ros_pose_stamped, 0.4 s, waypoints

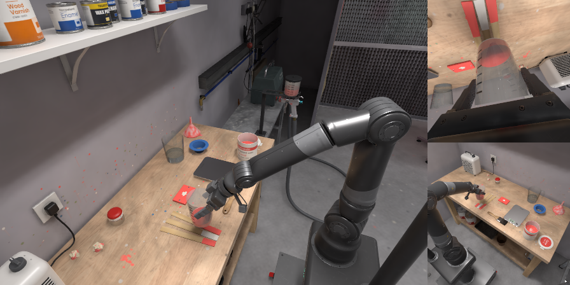R 544 182 176, 64 18 -74, -17 98 9, 95. Camera 244 702 876, 35 -74 -58, -91 -40 -3
pose: {position: {x: 0.5442, y: 0.1820, z: 0.1763}, orientation: {x: -0.066, y: 0.932, z: 0.071, w: 0.350}}
gripper: {position: 0.0946}

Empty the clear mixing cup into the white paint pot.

pose: {position: {x: 0.5392, y: 0.0689, z: 0.1992}, orientation: {x: -0.007, y: 0.937, z: 0.083, w: 0.340}}
gripper: {position: 0.0905}
